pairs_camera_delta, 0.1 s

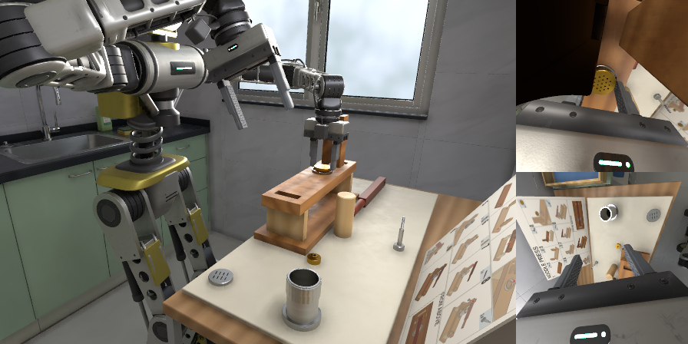R 9 -97 538, 36 93 10, -86 30 41, 76. L 182 -23 923, -3 95 30, 83 19 -53, 48. Camera 421, 1 -95 -31

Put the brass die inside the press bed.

R: position x=+0 y=+0 z=+0 rotation rx=+0.0 ry=-0.1 rz=+0.0 | L: position x=+0 y=+2 z=+1 grip=-10
